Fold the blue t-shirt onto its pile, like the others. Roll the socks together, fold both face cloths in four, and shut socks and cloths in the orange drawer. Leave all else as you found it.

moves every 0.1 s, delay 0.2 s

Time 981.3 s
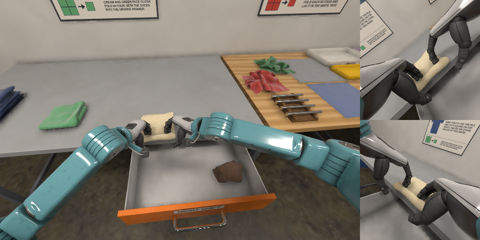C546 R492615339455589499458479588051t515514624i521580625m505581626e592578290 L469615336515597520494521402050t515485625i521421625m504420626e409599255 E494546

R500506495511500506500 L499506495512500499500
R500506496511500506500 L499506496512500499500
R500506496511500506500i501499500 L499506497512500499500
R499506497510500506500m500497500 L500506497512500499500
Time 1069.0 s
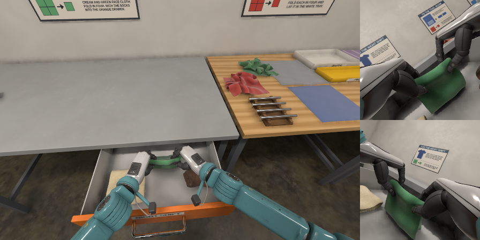C546 R496632326444575534467441574004t517534625i521552626m506552627e591606251 L474632324521580556494559419003t516467625i521447626m505450627e419611218 E494546

R500501498e503497504 L500501499499500500500
Re501499501
hold
L500499500
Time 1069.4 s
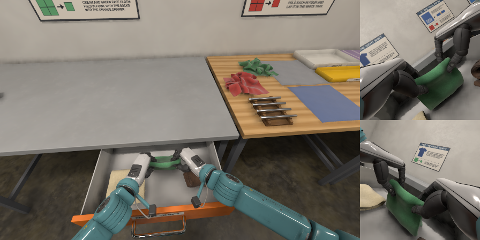C546 R496632325444576533467443575004t517534625i521552626m506552627e592605252 L474632322520581555493557418003t516467625i521447626m505450627e418611218 E494546

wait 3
R500500500500500499500
R500500499499500499500 L500501499499500500500
R500501498498500499500 L500501497498500500500
R500502496497500499500 L500502496497500500500
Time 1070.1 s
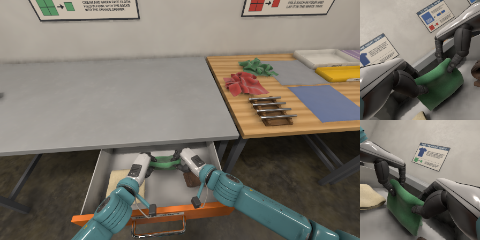C546 R496632324444576533466443575004t517534625i521552626m506552627e592605252 L474632322520581554493557418003t516467625i521447626m505450627e418611219 E494546

R500503494496500498500 L501503494495500500500
R501504493495501497500 L501504493494500501500
R501504493495501497500 L501505493494499501500
R501505493495501497500 L501505493494499500500
